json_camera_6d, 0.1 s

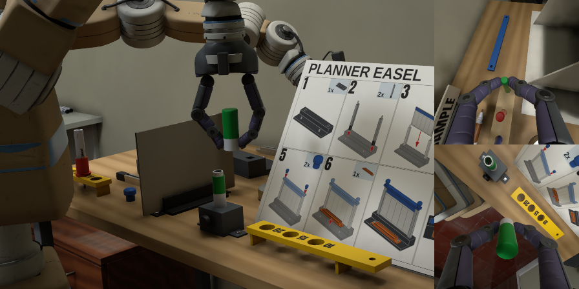R 21 -8 1055, 7 97 23, 99 -3 -15, 15, tips 0 -16 145, 0 16 146. L 260 -19 1300, 61 75 -26, -60 22 -77, 6, tips 0 9 146, 0 -14 147. Base. Camera 416, -7 -97 -23
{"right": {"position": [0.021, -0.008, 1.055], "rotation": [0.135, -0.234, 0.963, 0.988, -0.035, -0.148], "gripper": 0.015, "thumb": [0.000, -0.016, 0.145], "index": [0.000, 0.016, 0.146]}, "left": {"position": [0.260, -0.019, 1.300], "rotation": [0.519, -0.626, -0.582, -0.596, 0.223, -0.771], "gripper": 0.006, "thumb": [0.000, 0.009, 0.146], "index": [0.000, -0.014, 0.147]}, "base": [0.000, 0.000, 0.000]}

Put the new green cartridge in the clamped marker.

{"right": {"position": [0.021, -0.008, 1.055], "rotation": [0.135, -0.234, 0.963, 0.988, -0.035, -0.148], "gripper": 0.001, "thumb": [0.000, 0.018, 0.125], "index": [0.000, -0.032, 0.108]}, "left": {"position": [0.258, -0.039, 1.295], "rotation": [0.518, -0.627, -0.582, -0.596, 0.223, -0.771], "gripper": 0.000, "thumb": [0.000, -0.025, 0.121], "index": [0.000, 0.034, 0.108]}, "base": [0.000, 0.000, 0.000]}
